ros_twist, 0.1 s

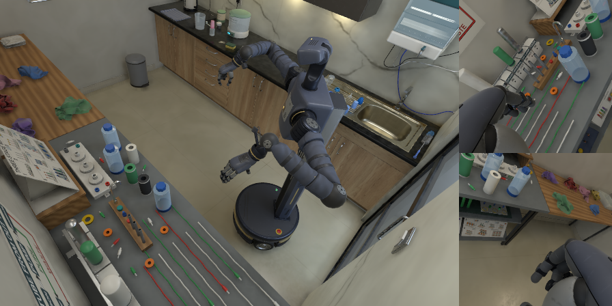R 469 -230 1222, 0 0 -100, 98 18 0, 15, tips 15 25 124, 15 68 125, 6 43 74, -10 40 66, -21 39 60. L 358 430 1211, 0 0 -100, -94 -34 0, 96, tips 15 12 123, 21 -106 124, 4 -106 125, -13 -107 122, -28 -104 102. Base. Camera 423 1105 2079, -2 -67 -74, -99 -8 11

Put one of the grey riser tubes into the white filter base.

right_twist: {linear: {x: 0.000, y: 0.000, z: 0.000}, angular: {x: 0.00, y: 0.00, z: 0.00}}
right_gripper: {position: 0.015}
right_thumb: {thumb_x: 0.000, thumb_y: 0.000, thumb_z: 0.000}
right_index: {index_x: 0.000, index_y: 0.000, index_z: 0.000}
right_middle: {middle_x: 0.000, middle_y: 0.000, middle_z: 0.000}
right_ring: {ring_x: 0.000, ring_y: 0.000, ring_z: 0.000}
right_little: {little_x: 0.000, little_y: 0.000, little_z: 0.000}
left_twist: {linear: {x: 0.000, y: 0.000, z: 0.000}, angular: {x: 0.00, y: 0.00, z: 0.00}}
left_gripper: {position: 0.096}
left_thumb: {thumb_x: 0.000, thumb_y: 0.000, thumb_z: 0.000}
left_index: {index_x: 0.000, index_y: 0.000, index_z: 0.000}
left_middle: {middle_x: 0.000, middle_y: 0.000, middle_z: 0.000}
left_ring: {ring_x: 0.000, ring_y: 0.000, ring_z: 0.000}
left_little: {little_x: 0.000, little_y: 0.000, little_z: 0.000}
cmd_vel: {linear: {x: 0.269, y: 0.006}, angular: {z: 0.55}}
